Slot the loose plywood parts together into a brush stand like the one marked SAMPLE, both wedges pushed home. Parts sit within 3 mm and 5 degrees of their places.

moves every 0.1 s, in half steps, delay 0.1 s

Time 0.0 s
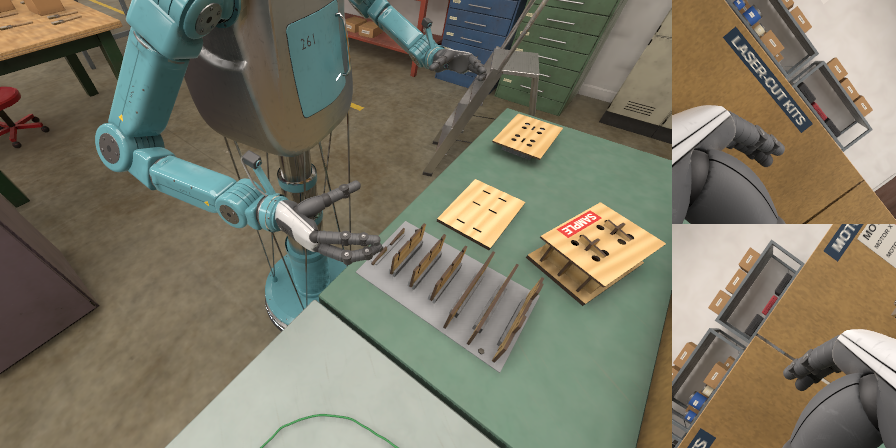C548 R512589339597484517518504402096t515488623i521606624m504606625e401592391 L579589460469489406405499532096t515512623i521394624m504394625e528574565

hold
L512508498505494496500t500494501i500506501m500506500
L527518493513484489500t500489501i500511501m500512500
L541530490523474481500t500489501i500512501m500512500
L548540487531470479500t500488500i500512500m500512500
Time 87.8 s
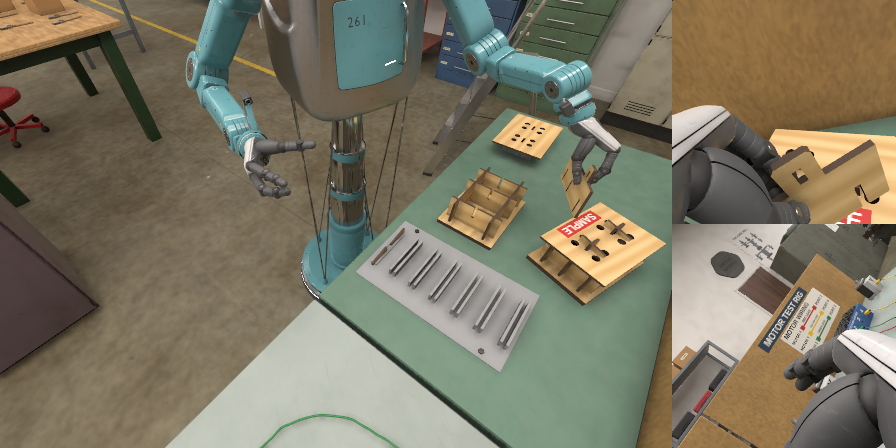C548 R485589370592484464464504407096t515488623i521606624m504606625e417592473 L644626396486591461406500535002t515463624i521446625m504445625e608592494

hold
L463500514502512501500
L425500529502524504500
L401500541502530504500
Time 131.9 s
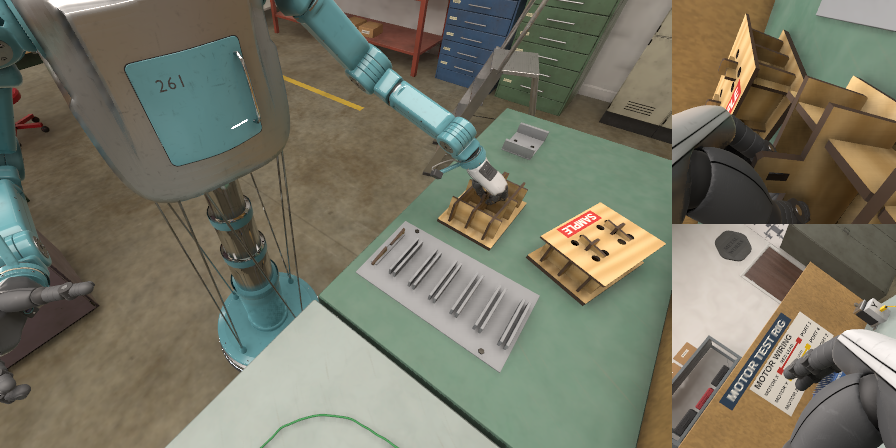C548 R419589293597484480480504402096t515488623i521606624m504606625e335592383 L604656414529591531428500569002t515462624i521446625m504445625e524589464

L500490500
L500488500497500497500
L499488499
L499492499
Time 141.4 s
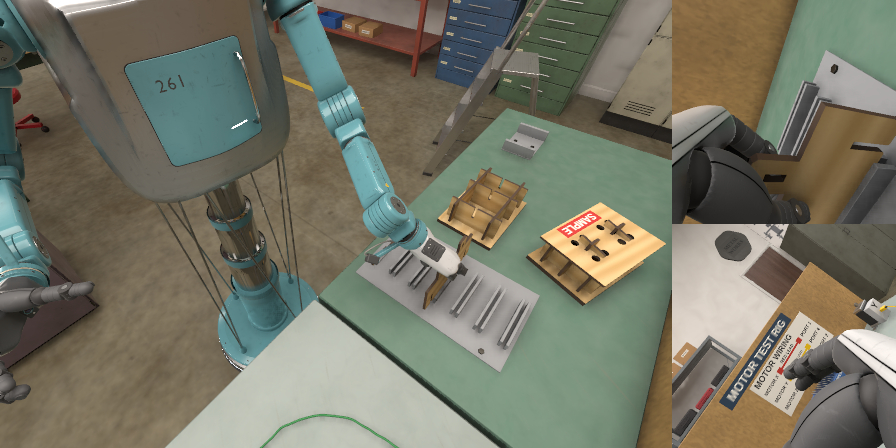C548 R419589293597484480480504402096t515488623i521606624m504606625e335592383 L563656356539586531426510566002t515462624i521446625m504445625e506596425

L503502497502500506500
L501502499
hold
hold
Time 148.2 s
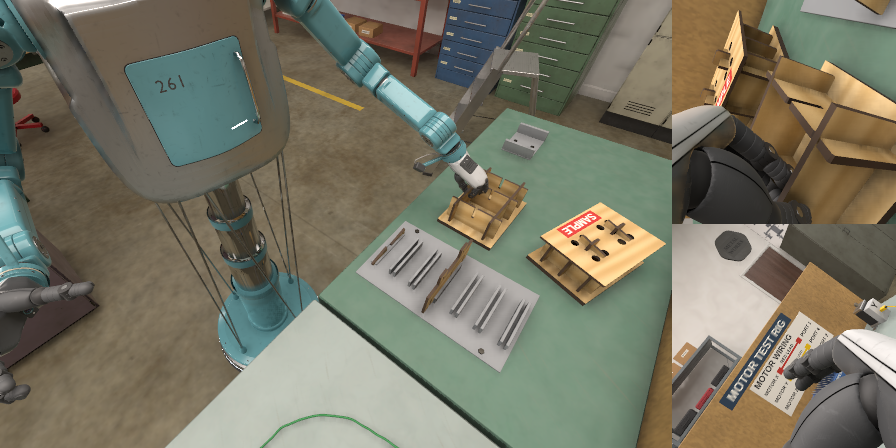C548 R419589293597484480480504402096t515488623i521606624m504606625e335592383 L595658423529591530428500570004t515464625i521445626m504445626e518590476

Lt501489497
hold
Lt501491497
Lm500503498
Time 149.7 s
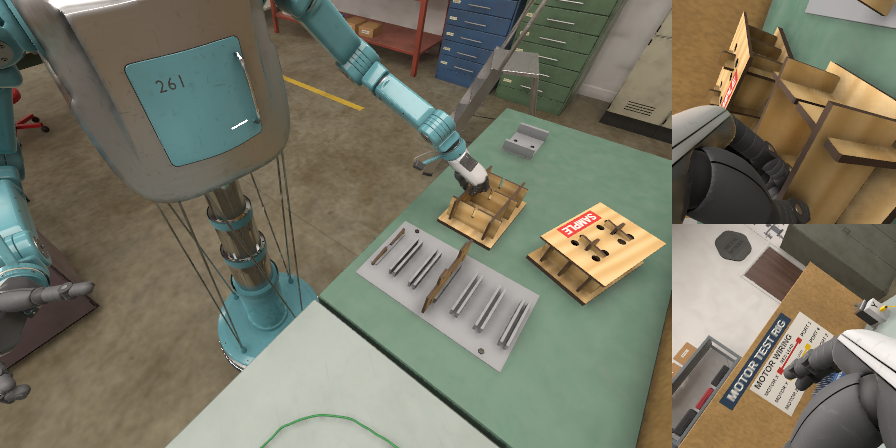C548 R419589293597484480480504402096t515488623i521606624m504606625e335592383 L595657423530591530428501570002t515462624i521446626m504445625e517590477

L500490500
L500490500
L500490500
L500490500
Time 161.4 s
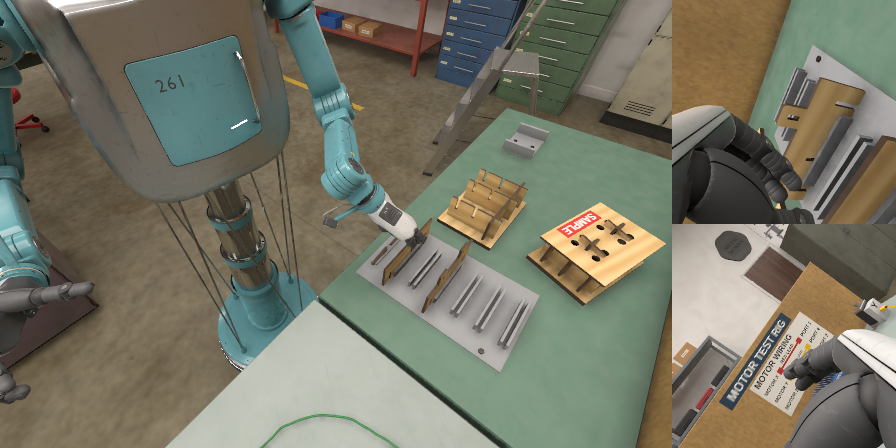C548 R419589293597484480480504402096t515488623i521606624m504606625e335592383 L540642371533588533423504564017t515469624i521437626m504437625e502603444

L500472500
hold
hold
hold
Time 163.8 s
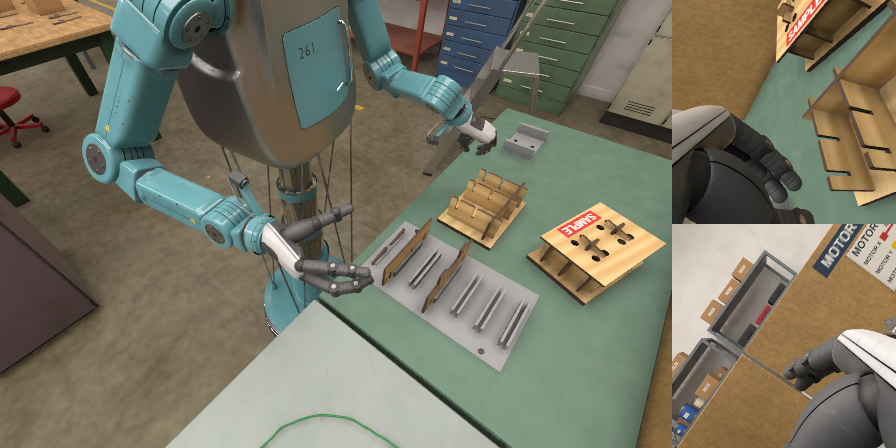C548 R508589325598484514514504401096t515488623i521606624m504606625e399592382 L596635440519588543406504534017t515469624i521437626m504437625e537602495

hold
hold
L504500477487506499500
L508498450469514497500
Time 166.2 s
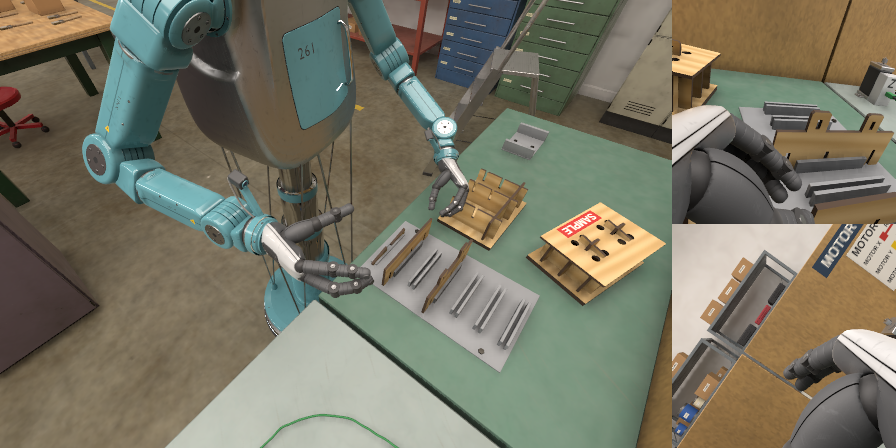C548 R508589325598484514514504401096t515488623i521606624m504606625e399592382 L568654403445557439425499566017t515469624i521437626m504437625e542599505

hold
hold
R526528496500498511500t500502501i500498501m500497500
R553556494500494522500t500508501i500492501m500492500
R571576495498488529500t500511501i500489501m500488500
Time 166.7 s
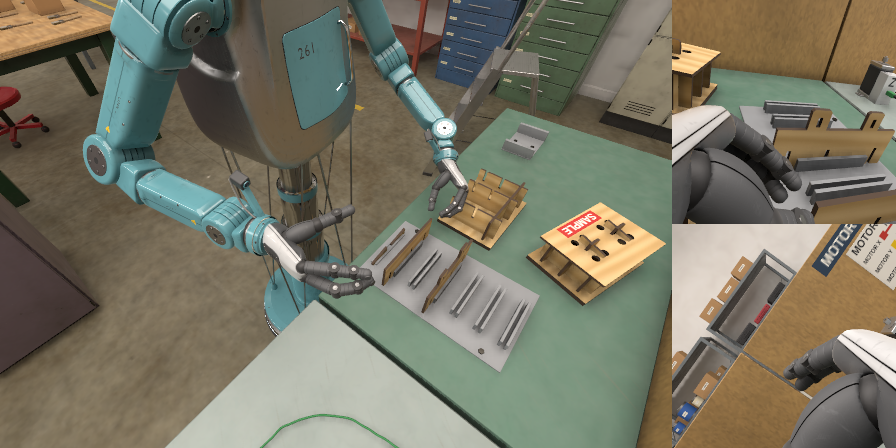C548 R510591325598487514515505401096t515488623i521605624m504606625e400593381 L568655403446558439425499566017t515469624i521437626m504437625e542599504

R577582499495484532500t500512500i500487500m500488500
R578584508492478535500t500512500i500489500m500488500
R578582517490474539500t500512500i500489500m500488500
R571576521487470537500t500514500i500488500m500488500
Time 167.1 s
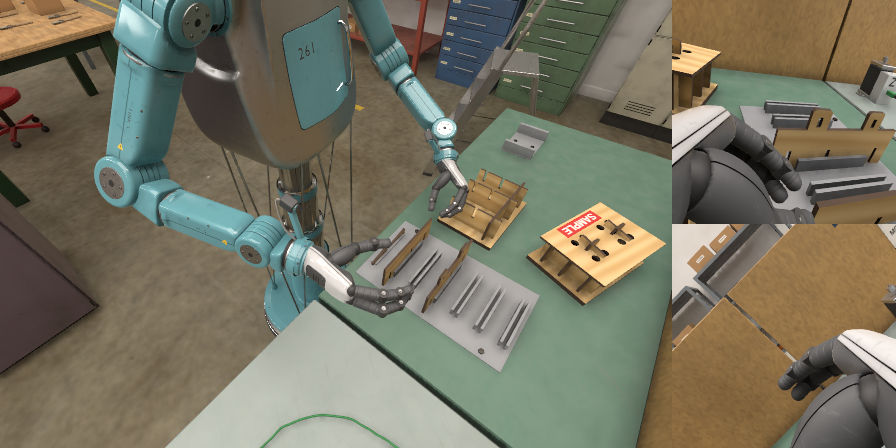C548 R526609326596509525525506403073t515503624i521590625m504591625e410596368 L568655403446558439425499566017t515469624i521437626m504437625e542599504

R563568522485466534500t500513500i500489500m500488500 L500500500498500501500
R552558522484462530500t500511500i500488500m500488500
R543546522481460529500t500509500i500488500m500488500
R532526515480462525500t500509500i500487500m500488500
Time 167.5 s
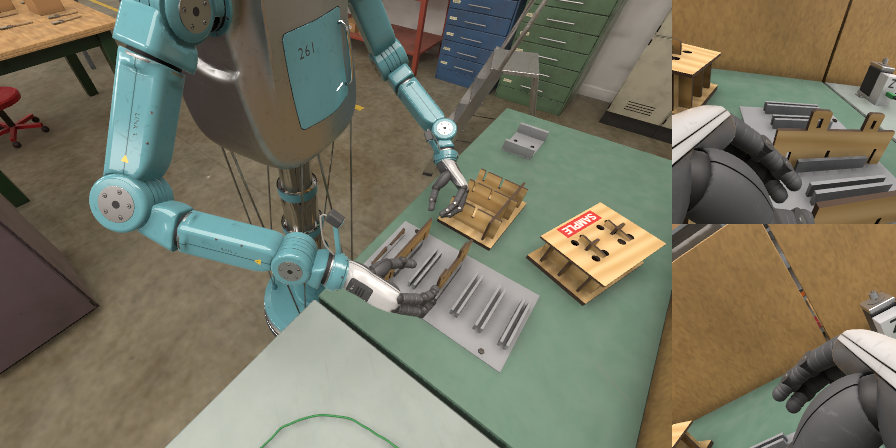C548 R540625332583534545546504412043t515518624i521576626m504576625e421590347 L568655403446557439425500566017t515469624i521437626m504437625e542599504

R523508510480462521500t500509500i500494500m500495500
R516516507483464516500t500505500i500495500m500495500
R509538501485470512500t500504500m500497500
R504536499490480508500t500501500m500499500
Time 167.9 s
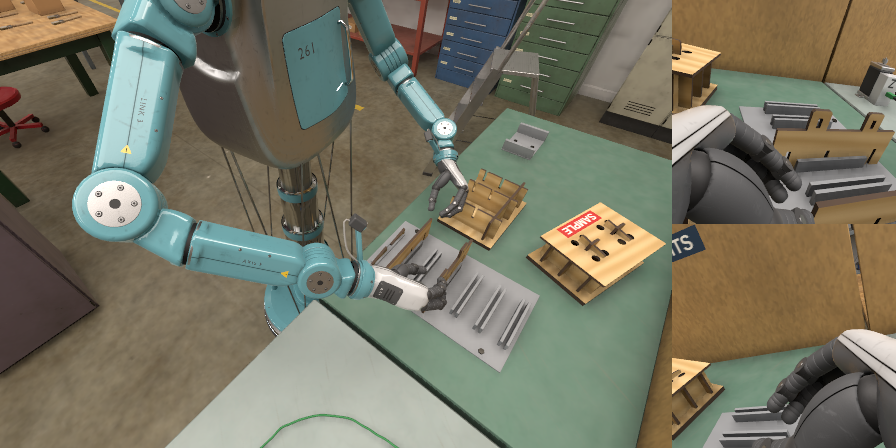C548 R545630335562553558568501427022t515528624i521565626m504566625e434574329 L568655403446557439425500566017t515469624i521437626m504437625e542599504

R503516501495490504500t501510498i500493498m500496499
Rt500502500i500500499m500499500
R499500503i500501500
hold
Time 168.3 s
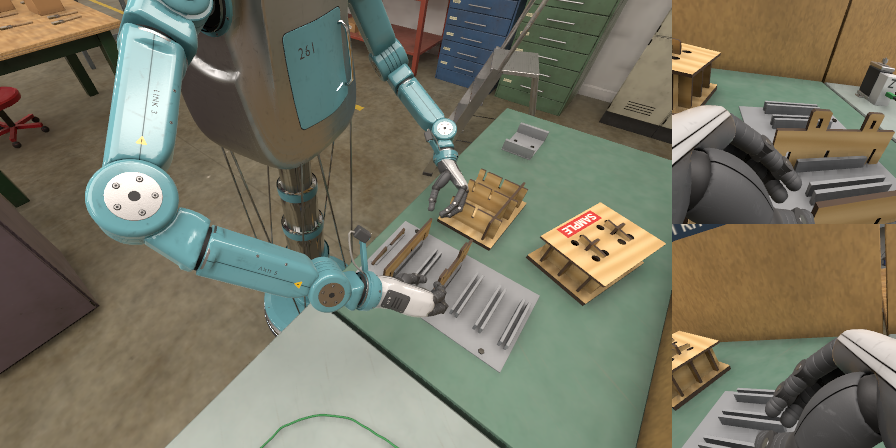C548 R545635335555557561575500433012t516534624i521559624m504562625e441569325 L568655403445557439425500566017t515469624i521437626m504437625e542599504

hold
R500484500
R500466500
R500458500
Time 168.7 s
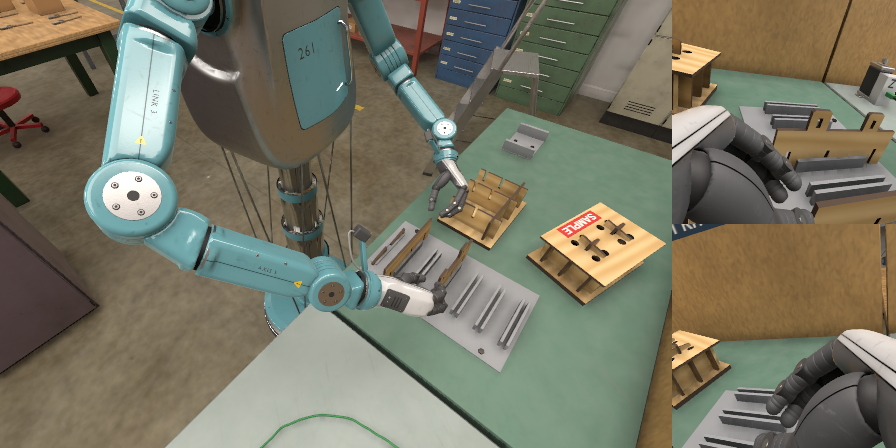C548 R545634335555557561575500433016t515531624i521562625m504563625e440569325 L568655403445557439425500566017t515469624i521437626m504437625e542599504

R500462500
R501476502
R500490500
hold
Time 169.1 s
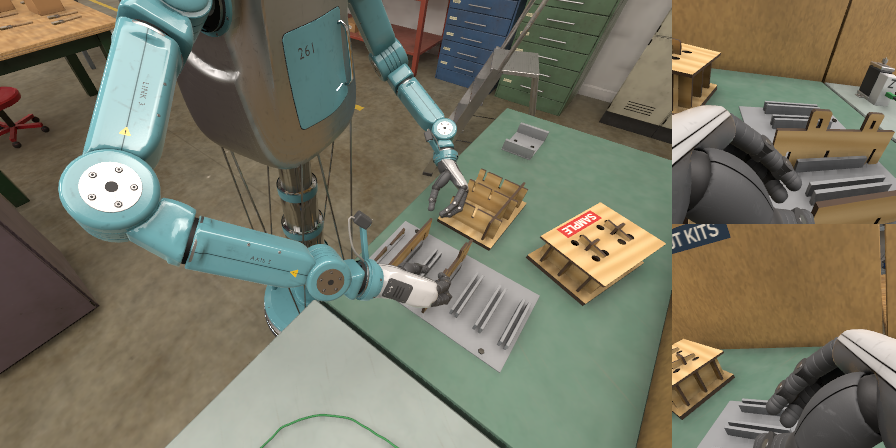C548 R545626335555558561574500433016t515531624i521562625m504563625e438564323 L568655403445557439425500566017t515469624i521437626m504437625e542599504

hold
hold
R503500501
R509498501497502499500
R517496500495504498500
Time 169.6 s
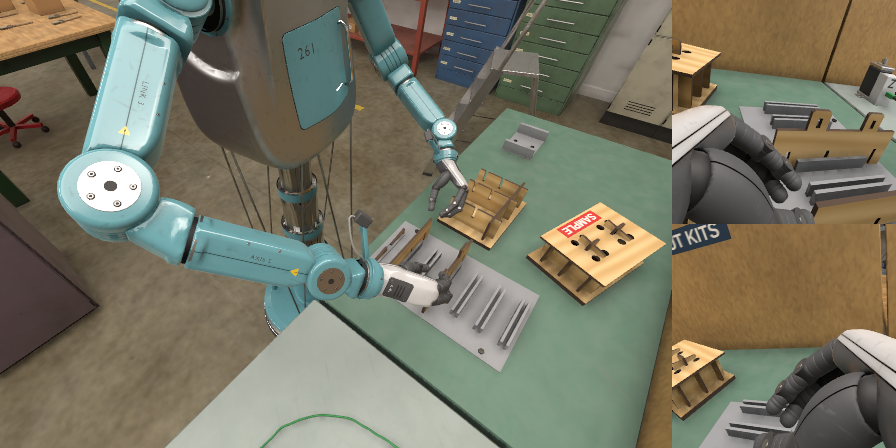C548 R545626335555557561574500433016t515531624i521562625m504563625e438564323 L568655403445557439425500566017t515469624i521437626m504437625e542599504

R523496499495504498500
R527496498493506498500
R528496500494508500500e501542523
R522498500496506501500e497550531
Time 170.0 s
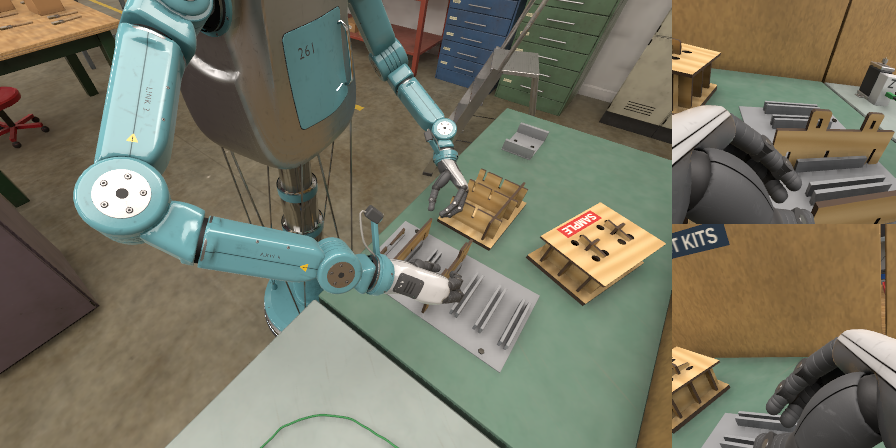C548 R551625334558559556572496430016t515531624i521562625m504563625e439568325 L568655403445557439425500566017t515469624i521437626m504437625e542599504

R512502502500504504500e494550535
R503504501500502504500e491550538
R494506502501498504500e488550539
R486506501503496503500e486546540
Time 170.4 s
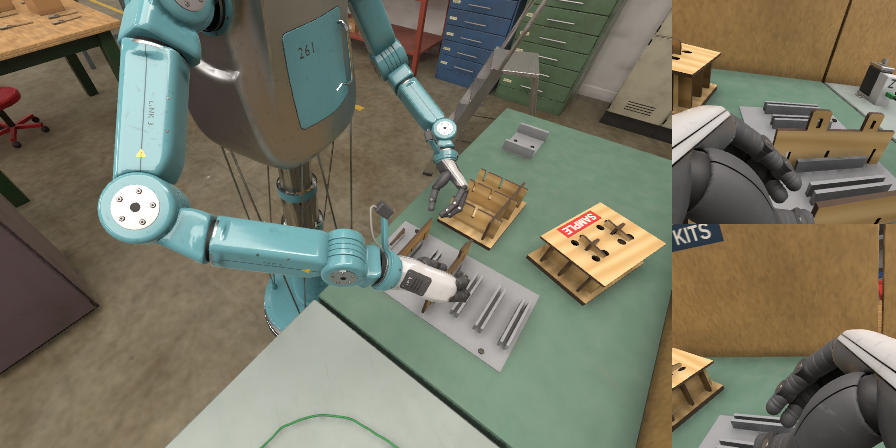C548 R553625335557561555570498429016t515531624i521562625m504563625e438579332 L568655403445557439425500566017t515469624i521437626m504437625e542599504

R479506502505494502500e483540539
R475502501506494498500e482534537
R476500499505494496500e483526533
R478500500503494497500e486520525
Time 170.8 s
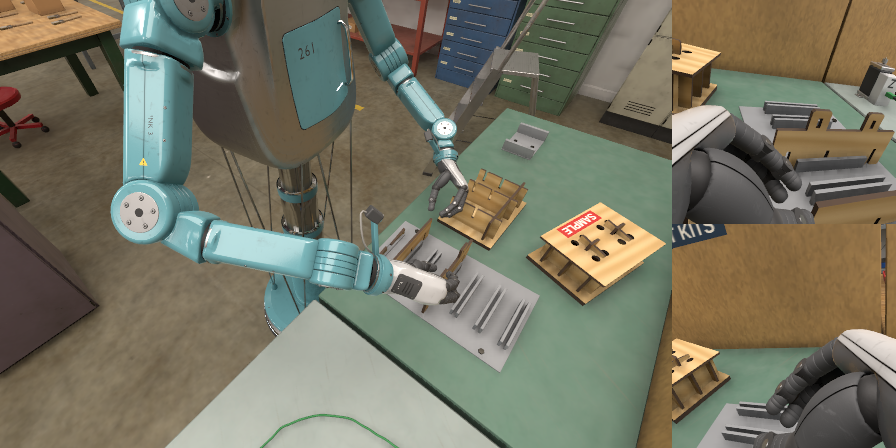C548 R549626335555560559573501431016t515531624i521562625m504563625e435587340 L568655403445557439425500566017t515469624i521437626m504437625e542599504

R485500500501496497500e490514517
R491500499e496508510
hold
hold
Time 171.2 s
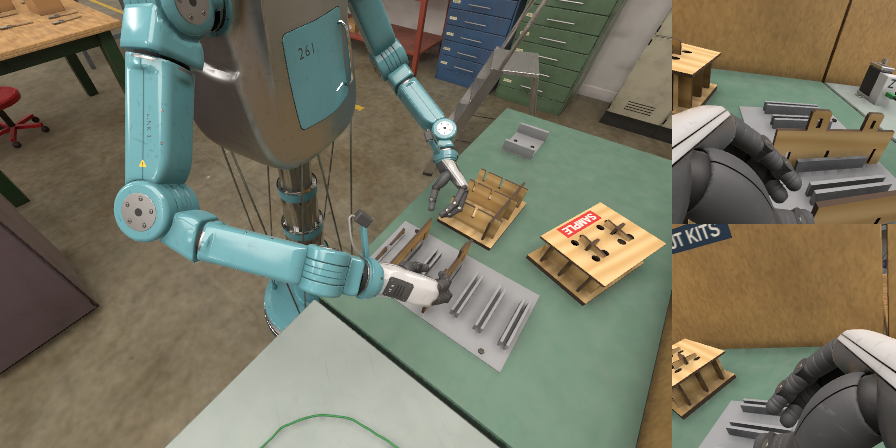C548 R545626335554558561575500433016t515531624i521562625m504563625e432590344 L568655403445557439425500566017t515469624i521437626m504437625e542599504

hold
R500508500
R500522500
R501542502
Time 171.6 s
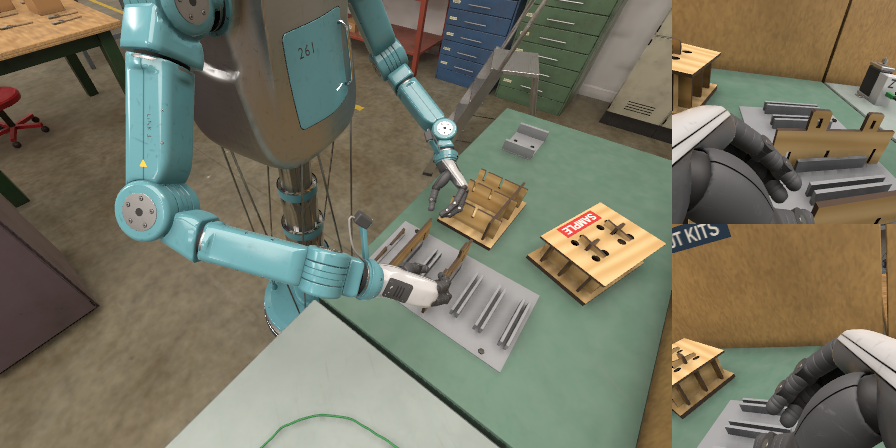C548 R545627335554558561575500433016t515531624i521562625m504563625e433590344 L568655403445557439425500566017t515469624i521437626m504437625e542599504

R503558501
R500576500
R500586500
R500582500500500500500
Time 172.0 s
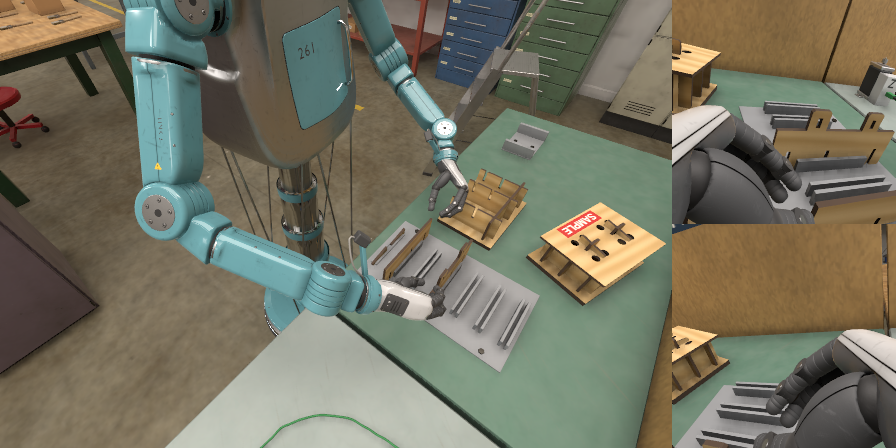C548 R545638335554557561575500433016t515531624i521562625m504563625e436594348 L568655403445557439425500566017t515469624i521437626m504437625e542599504

R500570500
R500550500
R500530500
R500514500
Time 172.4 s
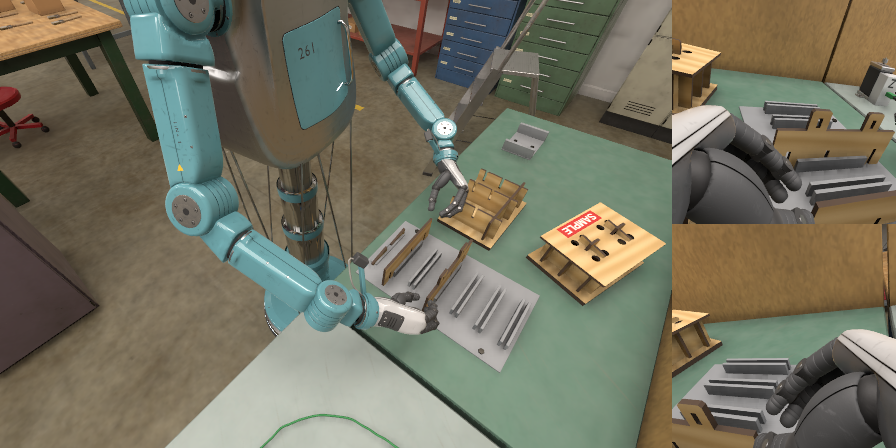C548 R545654335554557562575500434016t515531624i521562625m504563625e444599355 L568655403445557439425500566017t515469624i521437626m504437625e542599504

hold
hold
hold
R506506504 L495506493
R513512510 L488512485
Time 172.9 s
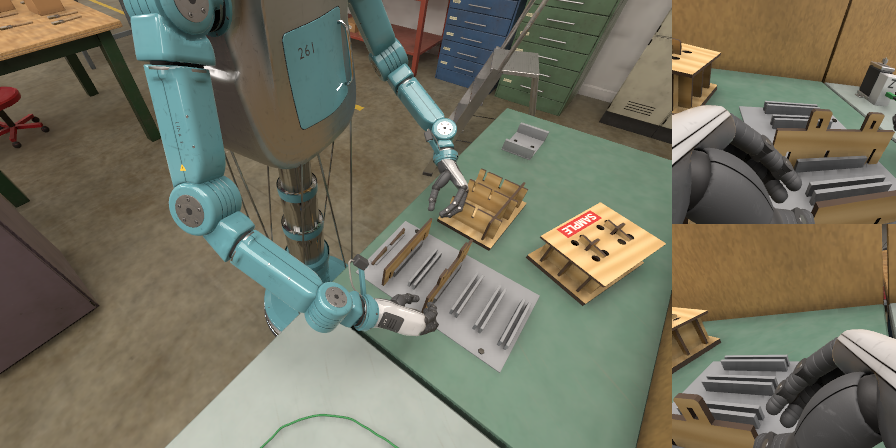C548 R545655335554557561575500433016t515531624i521562625m504563625e445599356 L568655403445557439425500566017t515469624i521437626m504437625e542599504

R517516517499498498500 L483516479
R519518520 L480518478502500499500
R519518520 L481518480
R518518519 L482518481
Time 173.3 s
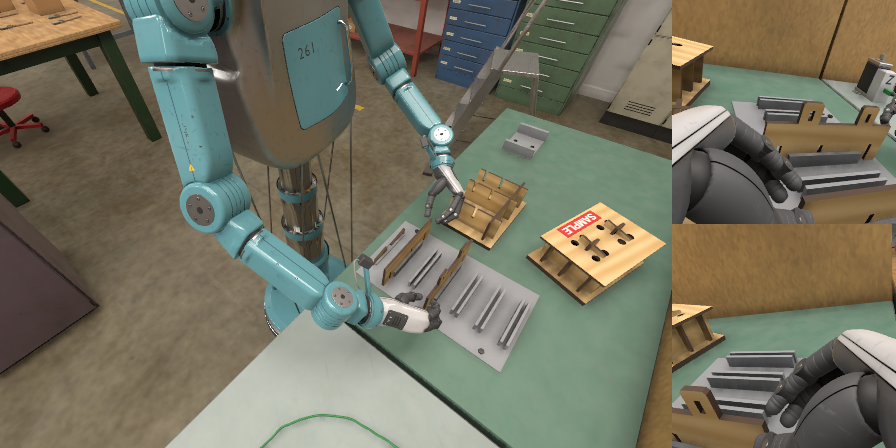C548 R548658338554557562575499434016t515531624i521562625m504563625e450600358 L565658399445557439425500566017t515469624i521437626m504437625e540601500

R515516516 L485516484
R511512513 L489514487
R506506509 L493508492
hold
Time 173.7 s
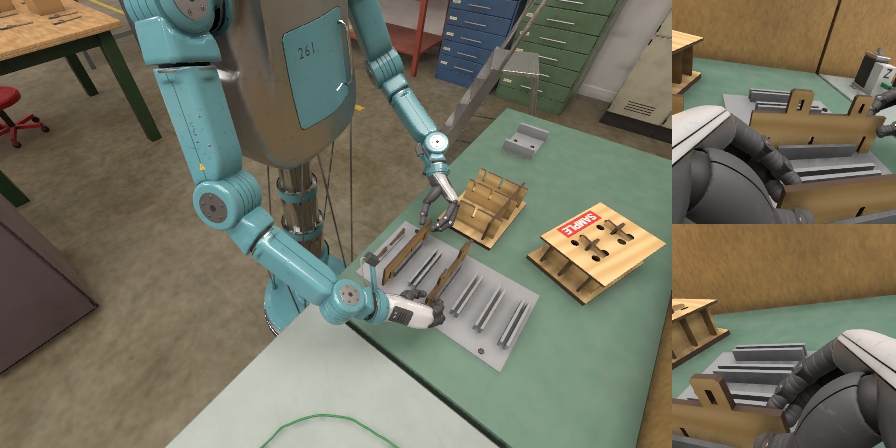C548 R552661342554557562575499434016t515531624i521562625m504563625e454601361 L562661396446558439425500566017t515469624i521437626m504437625e538602496

hold
Rt500503500i500498500m500497500 Lt500497500i500504500m500502500
Rt500505500i500495500m500495500 Lt500495500i500506500m500504500
Rt500505500m500495500 Lt500495500i500506500m500504500
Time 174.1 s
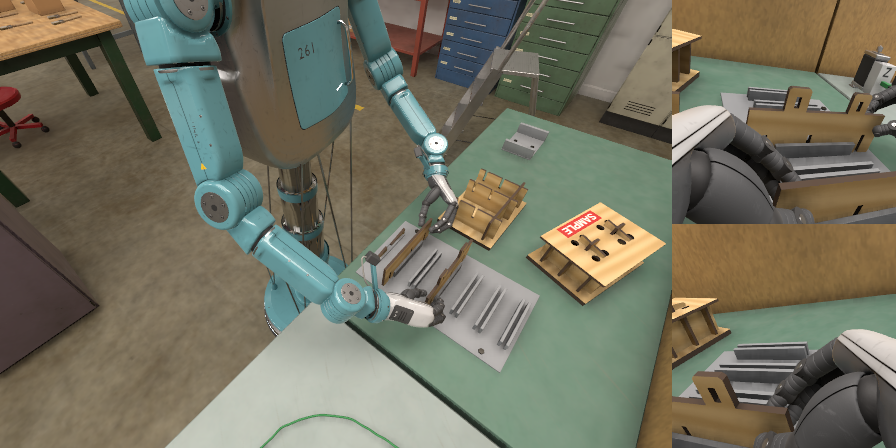C548 R552661342554557562575499434014t515532624i521561625m504561626e454601361 L561662396446558439425499566014t515468625i521439626m504438625e537602496

Rt500505500i500495500m500495500 Lt500495500i500507500m500505500
Rt500505500i500495500m500495500 Lt500495500i500506500m500505500
Rt500505500i500495500m500494500 Lt500495500i500506499m500505500
Rt499500500i500496500m500499500 Lt500500499i500502499m500505500
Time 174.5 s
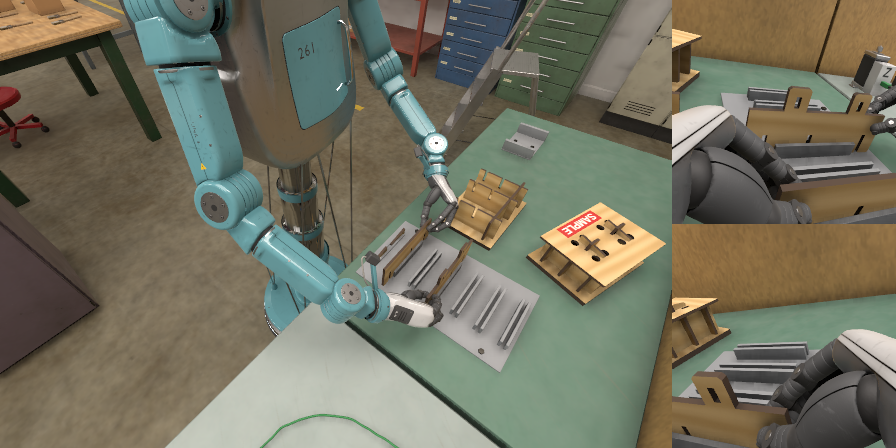C548 R552661342554557562575499434003t515537625i521556626m504556626e454601361 L561662396446558439425499566004t515463625i521445627m504444625e537602496

Rt501511496i499494497m500496497 L500500500t500493498i500506498m500501499
Rt502522491i499488494m500493496 Lt501482493i499513495m500504497
Rt503530486i499483492m501491495 Lt503472488i498519492m500507496
Rt503528487i499483492m501491495 Lt504470486i498521490m500508495
